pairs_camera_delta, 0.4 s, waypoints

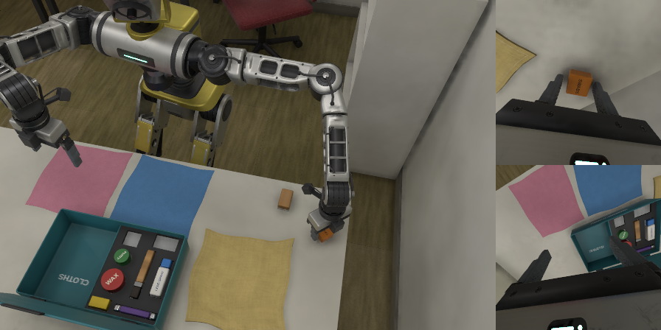R -461 -28 1020, 0 57 82, 92 32 -22, 110. L 218 189 1215, 0 57 82, 87 -41 28, 56. Base. Camera 1132, 0 -57 -82

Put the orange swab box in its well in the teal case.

R: position x=+0 y=+0 z=+0 | L: position x=+0 y=+1 z=+1 grip=-3 | base forward=+0 left=+0 turn_left=+0.0
